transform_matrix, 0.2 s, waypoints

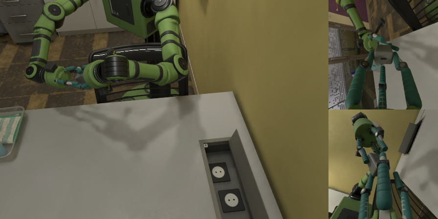R 513 188 985, -32 94 15, 72 34 -61, 60. L 522 219 1013, 7 -80 -59, -75 36 -56, 46. Camera 812 835 1578, -48 -42 -77, -63 77 -3
right matrix: 0.617 0.718 -0.322 0.513 0.091 0.342 0.935 0.188 0.782 -0.606 0.146 0.985; gripper: 0.060
left matrix: -0.664 -0.745 0.065 0.522 -0.479 0.357 -0.802 0.219 0.574 -0.564 -0.594 1.013; gripper: 0.046

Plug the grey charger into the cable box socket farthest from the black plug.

right matrix: 0.615 0.719 -0.324 0.517 0.092 0.343 0.935 0.179 0.783 -0.605 0.144 0.984
left matrix: -0.664 -0.745 0.065 0.520 -0.478 0.356 -0.803 0.225 0.574 -0.564 -0.593 1.014; gripper: 0.037
